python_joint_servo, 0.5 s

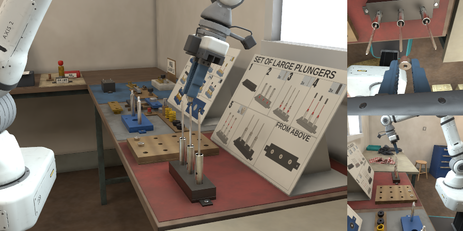R joints 6 23 88 -6 90 -16, 527 -71 222, -37 -7 -93, 19 -98 -1, 19. Torso joints 363. Camera 403 -899 392, 10 96 -26, 99 -11 -2
arm.servo_j([0.102, 0.409, 1.529, -0.103, 1.575, -0.273])
arm.gripper.move(0.019)
torso.move(0.363)

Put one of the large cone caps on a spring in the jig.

arm.servo_j([0.176, 0.487, 1.407, -0.134, 1.608, -0.347])
arm.gripper.move(0.000)
